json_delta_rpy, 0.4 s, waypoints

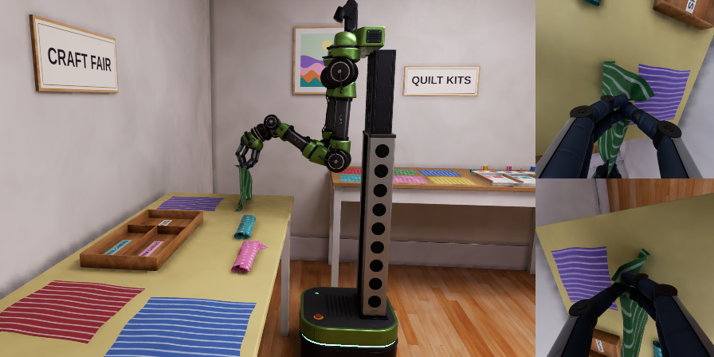R 525 -46 984, 32 0 -95, -95 3 -32, 0, tips 0 -6 147, 12 5 148, -12 7 148. L 524 140 1019, 32 1 -95, 95 3 32, 0, tips 0 4 145, 12 -5 146, -12 -5 146. Base. Camera 250 2167 1326, 8 -98 -18, -100 -8 1

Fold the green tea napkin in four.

{"right": {"position": {"x": -32.8, "y": -0.4, "z": -32.9}, "rotation": {"roll": 0.1, "pitch": 2.1, "yaw": 0.0}, "thumb": {"thumb_x": 0.0, "thumb_y": 20.8, "thumb_z": -11.2}, "index": {"index_x": 0.0, "index_y": -16.0, "index_z": -7.5}, "middle": {"middle_x": 0.0, "middle_y": -16.4, "middle_z": -7.6}}, "left": {"position": {"x": -33.4, "y": -0.6, "z": -32.7}, "rotation": {"roll": 0.1, "pitch": 2.2, "yaw": -0.5}, "thumb": {"thumb_x": 0.0, "thumb_y": -16.1, "thumb_z": -8.6}, "index": {"index_x": 0.0, "index_y": 12.6, "index_z": -6.1}, "middle": {"middle_x": 0.0, "middle_y": 12.0, "middle_z": -5.7}}, "base": {"forward": -0.3, "left": 0.0, "turn_left": 0.0}}
